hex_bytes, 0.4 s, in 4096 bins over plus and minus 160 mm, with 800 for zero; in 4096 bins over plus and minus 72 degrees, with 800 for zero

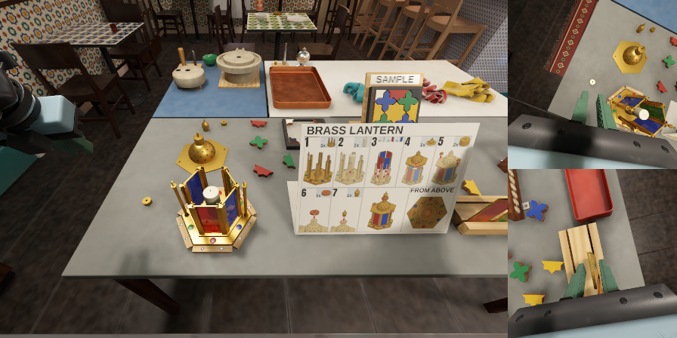R 685 433 291, 40 92 0, 0 0 -100, 25. L -335 269 306, -7 90 42, 98 -1 20, 16. Base. Head 0 47. Camera 556, 0 73 68, 100 0 0

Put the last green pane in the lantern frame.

7FE80080580A7FF805FF2800800800800800800D9F800800800800800
